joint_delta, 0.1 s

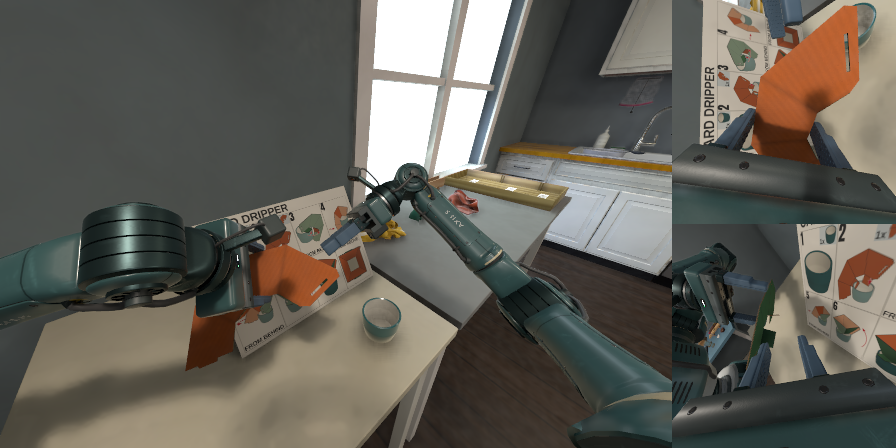R joints 60 38 -34 90 -64 90 -19, 470 -111 1045, -16 86 -49, 88 -10 -46, 38. L joints 87 31 -70 128 -123 89 -4, 436 19 1037, 64 -32 -70, -74 -2 -67, 77. Torso joints 327. Base. Camera 117 -25 1284, 85 -24 -46, -27 -96 0

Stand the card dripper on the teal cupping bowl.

R556488465493502531616500 L512518488519495489429494
